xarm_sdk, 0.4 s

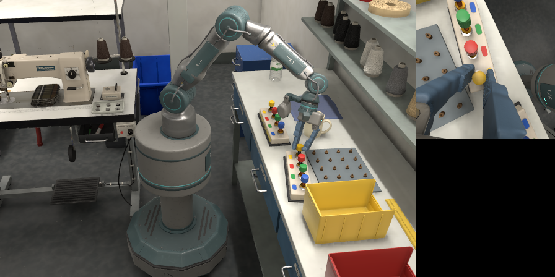R 526 -213 83, -20 -36 -91, -89 46 1, 23. Camera 357 -1580 1025, -10 82 -56, 99 12 0
arm.set_servo_cartesian([526.3, -213.4, 82.6, 179.7, -24.4, -117.5])
arm.set_gripper_position(222)

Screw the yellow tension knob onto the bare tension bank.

arm.set_servo_cartesian([525.7, -212.7, 81.7, 180.1, -24.5, -117.8])
arm.set_gripper_position(336)
